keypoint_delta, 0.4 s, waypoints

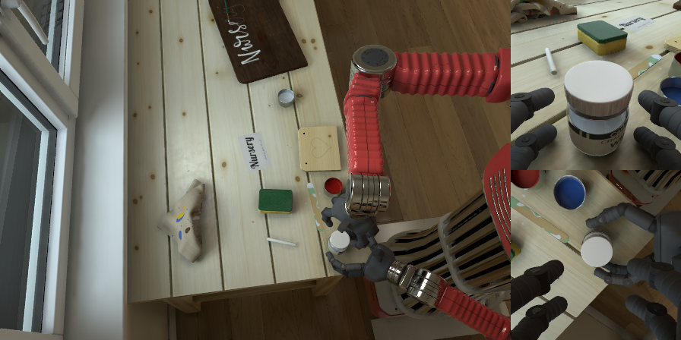R 184 989 289, 0 100 0, 74 1 -67, 54, tips 18 -35 147, 18 35 147, -18 35 147, -18 -35 147. L 191 1137 283, -76 37 53, 57 0 82, 71, tips 18 44 147, 18 -44 147, -18 -44 147, -18 44 147. Camera 1167, -3 91 41, 100 3 0

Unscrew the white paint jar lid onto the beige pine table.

R499501500531500525473500477t500500500i500500500m500500500r500500500 L497501502502500504497500496t500500500i500500500m500500500r500500500
